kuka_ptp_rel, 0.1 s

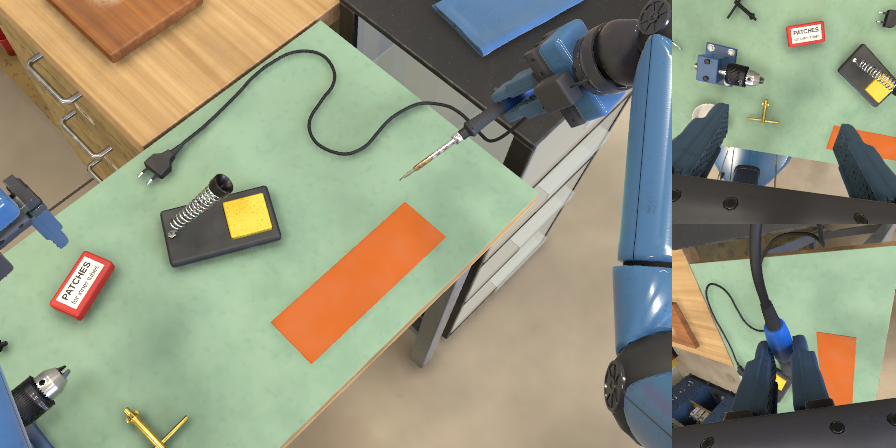R joints 53 22 89 30 -96 -138, 484 -574 189, 52 12 -84, -85 1 -52, 18. L joints -24 49 69 0 -112 -155, 647 -40 311, 11 -5 -99, 2 -100 5, 94. Torso joints 805. Camera 282 -67 867, 31 -33 -89, -72 -70 0

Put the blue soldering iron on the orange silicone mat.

R: PTP_REL {A1 2.15, A2 1.05, A3 -5.49, A4 2.18, A5 0.25, A6 -4.67}
R: GRIP(0.0)
L: PTP_REL {A1 0.04, A2 -0.03, A3 0.07, A4 0.02, A5 -0.03, A6 -0.02}
